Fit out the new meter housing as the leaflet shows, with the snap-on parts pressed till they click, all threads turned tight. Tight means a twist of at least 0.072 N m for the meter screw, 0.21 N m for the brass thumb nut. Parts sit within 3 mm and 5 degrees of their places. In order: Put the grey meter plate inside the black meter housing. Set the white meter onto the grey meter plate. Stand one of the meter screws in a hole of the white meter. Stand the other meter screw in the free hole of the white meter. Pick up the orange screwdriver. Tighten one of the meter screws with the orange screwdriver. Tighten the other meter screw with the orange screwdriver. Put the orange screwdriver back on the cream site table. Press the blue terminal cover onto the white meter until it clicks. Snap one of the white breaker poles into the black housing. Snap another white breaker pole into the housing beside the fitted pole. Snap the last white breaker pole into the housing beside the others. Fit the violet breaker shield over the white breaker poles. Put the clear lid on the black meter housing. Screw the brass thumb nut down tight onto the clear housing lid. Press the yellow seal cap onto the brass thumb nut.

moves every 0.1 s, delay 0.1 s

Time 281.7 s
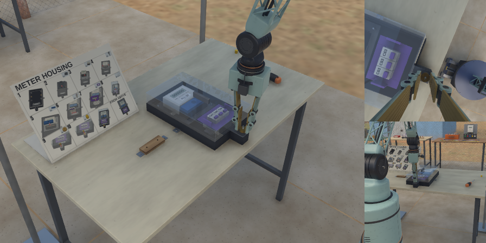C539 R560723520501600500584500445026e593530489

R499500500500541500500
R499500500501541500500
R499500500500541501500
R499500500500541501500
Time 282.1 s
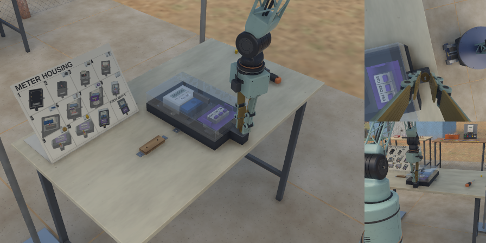C539 R560723520500600500530500405026e594530489

R499500500500541501500
R499500500500541500500
R499500500500541501500
R499500500501541500500
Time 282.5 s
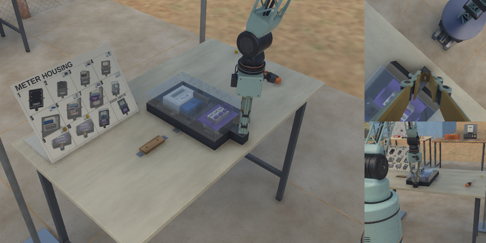C539 R560723520500600500471500404026e594530489

R499500500500541501500
R499500500500541500500
R499500501500541500500
R499500501500541500500
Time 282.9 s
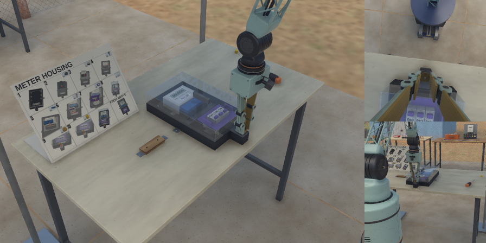C539 R560723520500600500427500432026e594530489

R499500501501541501500
R499500501501541500500
R499500501500541500500
R499500501499541500500
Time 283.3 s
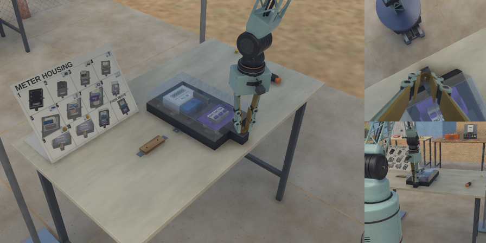C539 R560723520500600500401500486026e593530489

R499500501501541500500
R500500501502541500500
R499500501501541501500
R500500501499541501500
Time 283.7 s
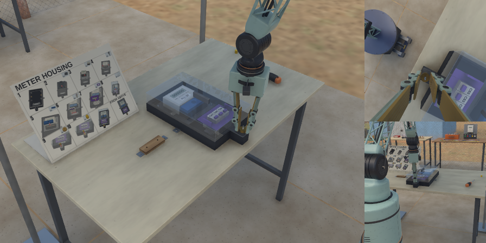C539 R560723520501600501411500545026e593530488

R500500501500541501500
R500500501501541499500
R500500501501541500500
R500500500500541501500
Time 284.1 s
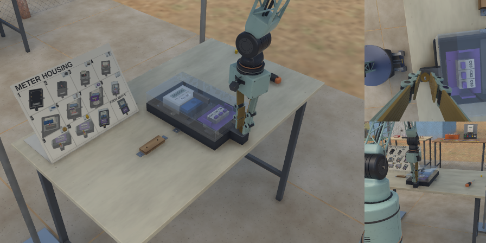C539 R560723520501600500458500591026e593530489

R500500500500542501500
R500500500500542500500
R500500500500541499500
R500500500500539501500
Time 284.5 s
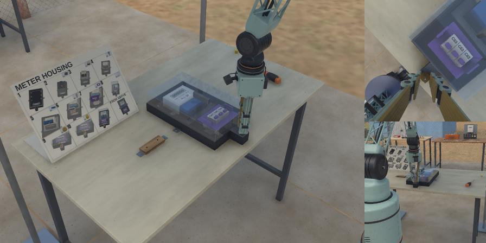C539 R560723520500600500511500599026e593530489

R500500500500534500500
R500500500500525500500
R500500500500513500500
hold
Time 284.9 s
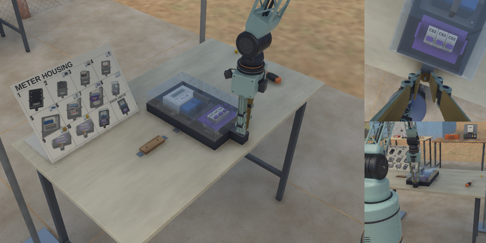C539 R560723520501600500552500586026e593530489

hold
R500500500500499500510
R500500500500499500506
hold
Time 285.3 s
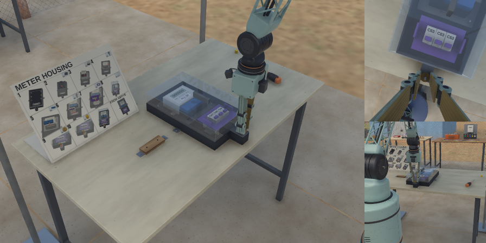C539 R560723520500600500552500585032e594530489

hold
hold
hold
hold
R500500500500492500500
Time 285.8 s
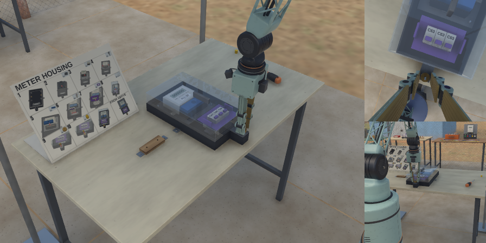C539 R560723520500600500552500585032e594530489

R500499500500480500500
R500499500500470500500
R500499500500463499500
R500499500500460499500
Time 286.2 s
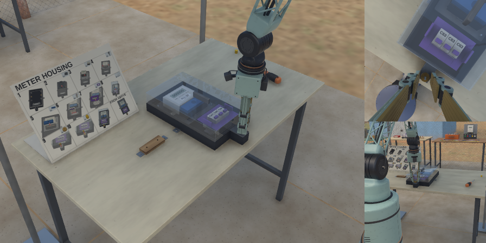C539 R560723520500600500522500597032e594530489

R500499500500459500500
R500499500500459500500
R500500500500459500500
R500500500500459500500
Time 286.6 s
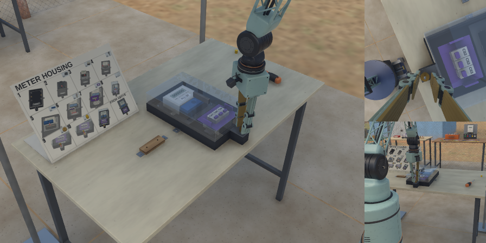C539 R560723520500600500456500590032e594530489

R501500500500459500500
R500500500500459500500
R499500500500459500500
R500500500500459500500
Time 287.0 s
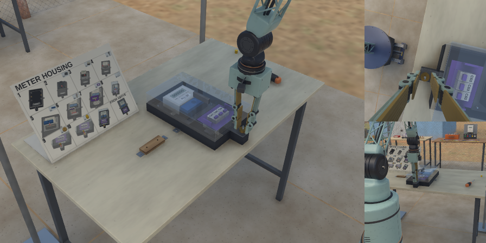C539 R560723520500600500413500549032e594530489

R500500500500459500500
R500500500500459500500
R500500500500459499500
R500500500500459499500
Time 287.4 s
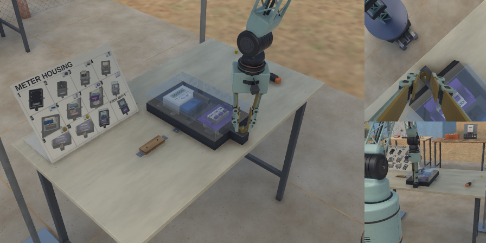C539 R560723520500600500400500498032e594530489

R500500500500459500500
R500500500500459500500
R500500500500459500500
R500500500500459500500
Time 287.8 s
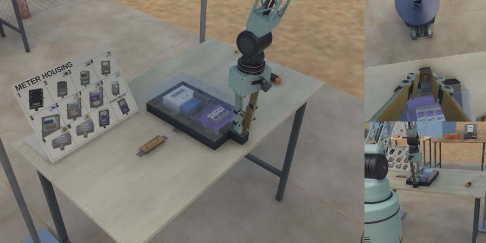C539 R560723520500600500424500435032e594530489

R501500500500459500500
R500500499500459500500
R500500500500459500500
R500500500500459500500
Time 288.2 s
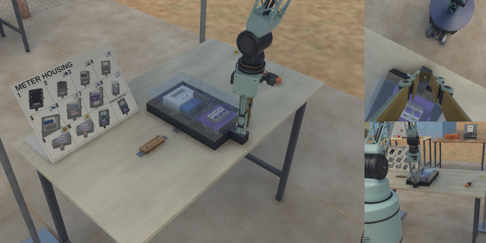C539 R560723520500600500467500405032e594530489

R500500500500460500500
R500500500500460500500
R500500500500459500500
R500500500500459500500
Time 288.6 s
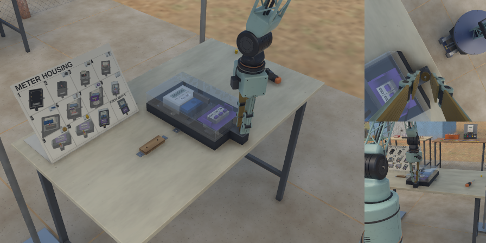C539 R560723520500600500534500406032e594530489

R500500500500459500500
R500500500500459500500
R500500500500459500500
R500500500500459500500
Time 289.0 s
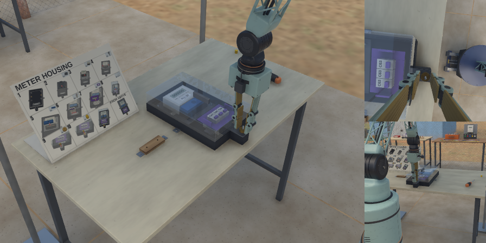C539 R560723520500600500581500442032e594530489

R500500500500459500500
R500500500500459500500
R500501500500459500500
R500501500500460500500
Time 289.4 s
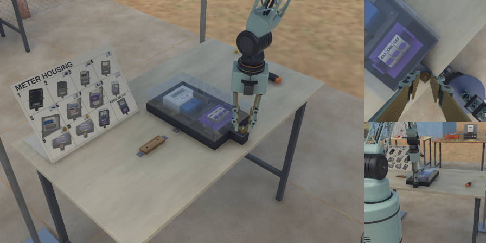C539 R560723520500600500600500499032e594530489

R500501500500460500500
R500501500500462500500
R500501500500467500500
R500501500500476500500
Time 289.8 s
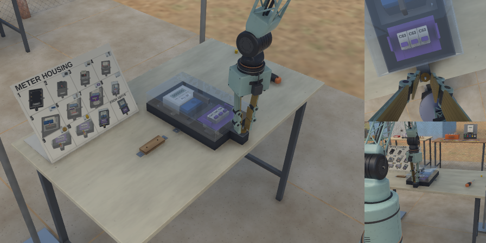C539 R560723520500600500589500546032e594530489

R500500500500488500500
hold
hold
R500500500500501500467
hold
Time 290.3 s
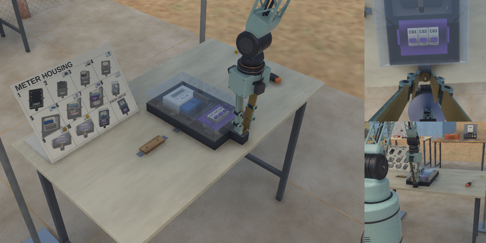C539 R560723520500600500580500560032e594530489

hold
hold
hold
hold
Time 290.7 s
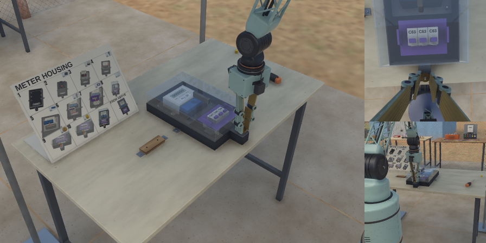C539 R560723520500600500580500559025e594530489

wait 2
R500500500500505500500
R500500500500515500500
R500500500500526500500
R500500500500535500500
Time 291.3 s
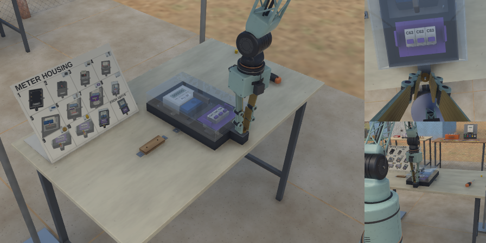C539 R560723520500600500588500547024e594530489

R500500500500539500500
R500500499500541500500
R499500499500541500500
R499500499500541500500
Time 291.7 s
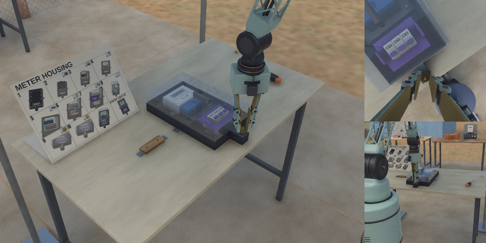C539 R560723520500600500600500491024e594530489

R499500500500541500500
R499500500500541500500
R499500500500541500500
R499500500500541500500
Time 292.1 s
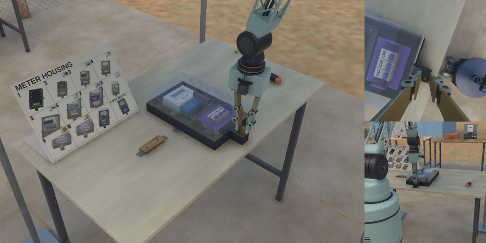C539 R560723520500600500577500436024e594530489

R499500500500541500500
R499500500500541500500
R499500500500541500500
R499500500500541500500
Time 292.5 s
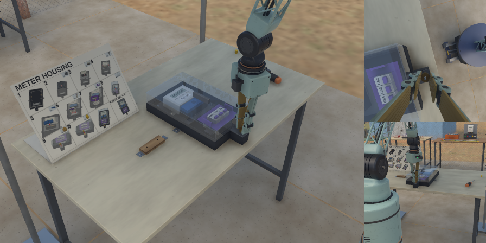C539 R560723520500600500527500404024e594530489

R499500500500541500500
R499500500500541500500
R499500500500541500500
R499500500500541500500
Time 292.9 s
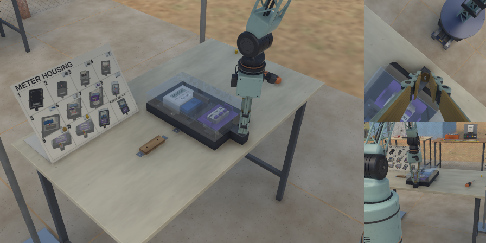C539 R560723520500600500475500403024e594530489

R499500500500541500500
R499500501500541500500
R499500501500541500500
R499500501500541500500
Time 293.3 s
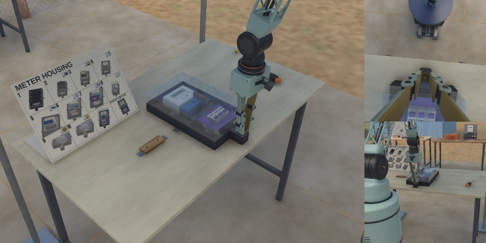C539 R560724520500600500424500435024e594530489

R499500501500541500500
R499500501500541500500
R499500501500541500500
R499500501500541500500
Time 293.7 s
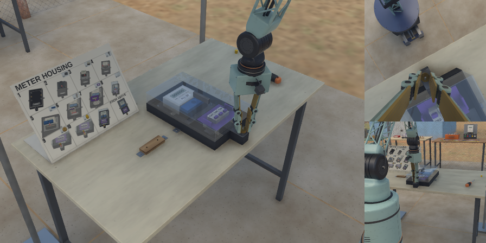C539 R560724520500600500400500497024e594530489

R499500501500541500500
R499500501500541500500
R500500501500541500500
R500500501500541500500
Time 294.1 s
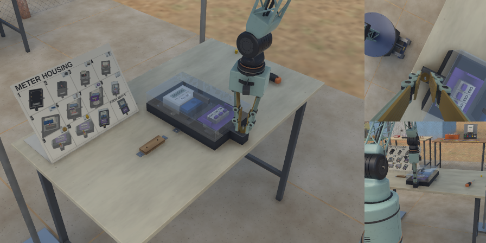C539 R560724520500600500412500548024e593530489

R500500501500541500500
R500500501500541500500
R500500501500541500500
R500500500500541500500
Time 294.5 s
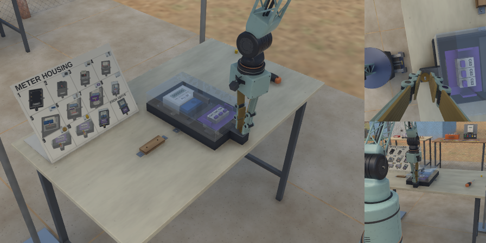C539 R560724520500600500462500592024e594530489

R500500500500541500500
R500500500500541500500
R500500500500540500500
R500500500500535500500
